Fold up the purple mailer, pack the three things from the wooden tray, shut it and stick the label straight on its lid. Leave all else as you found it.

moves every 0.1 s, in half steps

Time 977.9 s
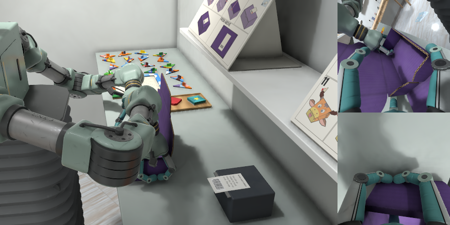C526 R493653461514599500409513539008t500489632i509503630m487509632e476589391 L476634505516535408412547502142t500582646i555468650m420453639e406635588

Lt500482505i481511502m520514509
Lt500483505i486508500m519514509
Lm517515508
Lt501486504i500500499m514515508
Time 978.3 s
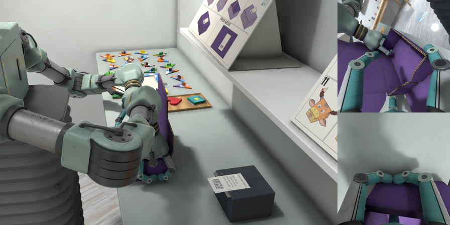C526 R493653461514599500409513539009t500488632i509503630m487509632e476589391 L476634505516535408411546503127t500579647i538478651m424452640e406635588

Ri498502500 Lt501491503i509495500m508513506
Lt501495502i515492499m504510504
Lt501497501i516491499m502509503
Lt501497501i513492498m500507502
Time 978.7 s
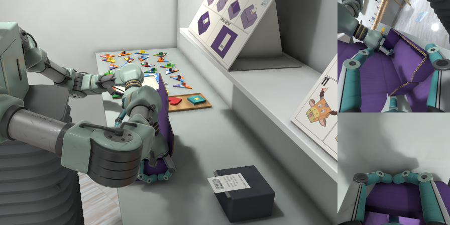C526 R493653461514599500409513539009t500488632i509502630m487509632e476589391 L476634505516535408412547503142t500583646i553469650m420453639e406635588

Lt501496502m502506503
Lt501492503i500499500m506507504
Lt501488504i493504501m511509506
Lt501484505i485509502m517513509
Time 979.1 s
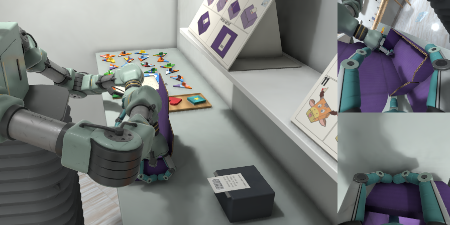C526 R493653461514599500409513539009t500488632i509502630m487509632e476589391 L476634505516535408412547502141t500581646i554469650m420454640e406635588

Lt501482505i483510501m520515509
R498496501501500497500i498503500 Lt501484504i488507500
R499492503502498495500 Lt501486504i497502500m515514507
R502488504502498490500 Lt501490503i505497500m511512506
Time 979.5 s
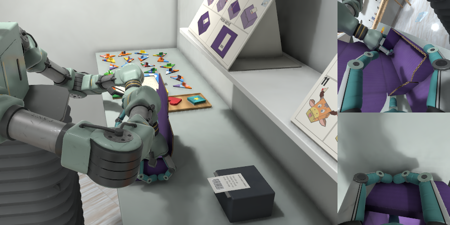C526 R493653461516599501409514539009t500488632i509502630m486509632e476589391 L476634505516535408411546502129t500580647i541476651m422453640e406635588

R502484504503498483500i499503500 Lt501494503i512494500m506510505
R502482504503500476500 Lt501497502i514492499m503508504
R502482504505500470500 Lt501497501i513493498m501507503
R502484504505500466500m501499499 Lt501495502i506496499m504507504
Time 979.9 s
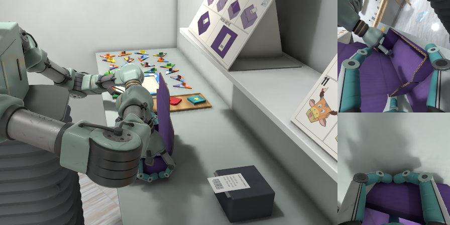C526 R494651461527596502411524540010t500488633i510503630m487509632e476588390 L476634505516535408412547502142t500583646i556468650m418453639e406635588

R502488504506498463500e501488497 Lt501490503i497502500m511510506
R501490502506498463500e503482505 Lt501489504i492505501m514511508
R499492503506498468500e505476504 Lt501488504i490506501m516512508
Re504484503 Lt501488504i492504501m516513508
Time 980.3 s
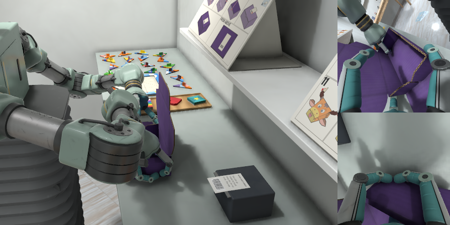C526 R495650461544590505417538540010t500488633i510503631m487509632e476586389 L476634505516535408412547502136t500580647i548472651m420453640e406635588

Lt501489503
Lt501490503i498501500
R497496504501500497500 Lt501491503i501500500m513513507
Lt501492503i503499500m512513507
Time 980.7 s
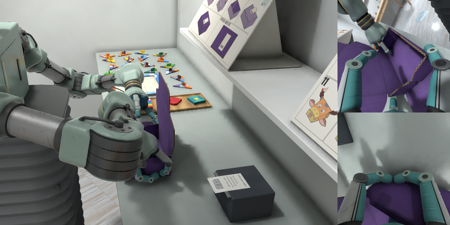C526 R495650461546589505418540541010t500488633i510503631m487509632e476585389 L476634505516535408412547502134t500580647i546474651m421453640e406635588

Lt501493502i505497499m510512506
Lt501493502m509511506
R497494504501500497500e503494505 Lt501493503i504498500m508511506
R499494503502500495500e506472512 Lt501494503i503498500m508510506
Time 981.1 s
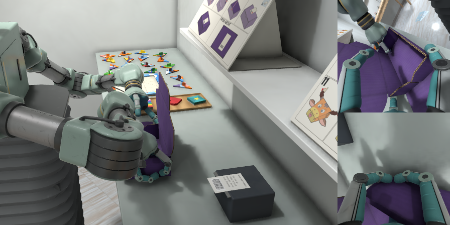C526 R495650461547588505418541541010t500488633i510503631m487509632e476585390 L476634505517535408412547502139t500582646i551471650m420453639e406635588

R500494504502498490500e510454520 Lt501494502i503498500
R497496504503498487500e513436529 Lt501490503i498501500m512511507
R497496504502498486500e515420537 Lt501486504i491505501m518515509
R497496504503500487500e515406551 Lt501487504
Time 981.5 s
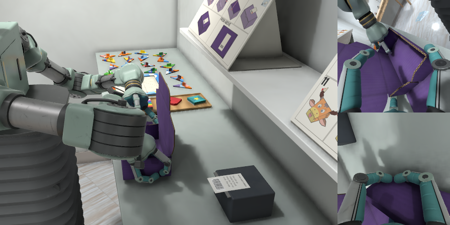C526 R495650461552585506421545541010t500488633i510503631m487509632e478577393 L476634505517535408412547502135t500580647i547473651m420454640e406635588

R496496509504498487500e513382583 Lt501489503i495503500m516514508
R496496509504498487500e507350620 Lt501490503i500500499m514513508
R498494501503500487500e498354629 Lt501491503i503498500m513513507
Re493392600 Lt501493503i506497500m511511507
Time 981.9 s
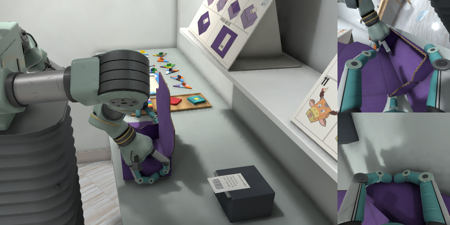C526 R495651462558581508424550541010t500487633i511503631m487509632e479557407 L476634505517535408412547502135t500581646i546473651m421453640e406635588

Lt501495502i508495499m508510505
Lt501495502i507496499m507509505
R499494498 Lt501493502i503498499m509510505
Lt501491503i499501500m511511506
